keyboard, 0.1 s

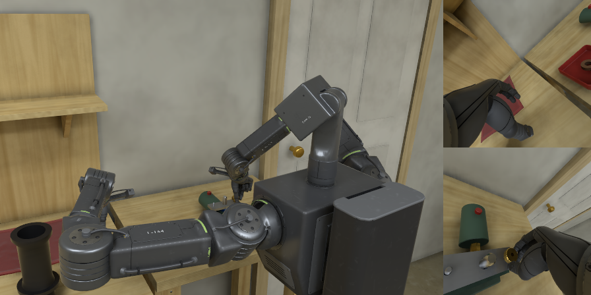R 78 680 1340, 1 100 0, 32 -1 95, 10, tips 12 26 103, 17 55 105, 5 44 102, -8 36 47, -18 35 43. L -319 628 1041, 0 100 1, 46 1 -89, 54, tips 13 -6 105, 20 -73 106, 5 -73 106, -8 -34 56, -18 -33 50. Base. Camera 777, 1 35 94, 100 -3 0

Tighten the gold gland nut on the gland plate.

R> a1 q1 x1 thumb -2 -6 2 index 0 5 1 L> x1
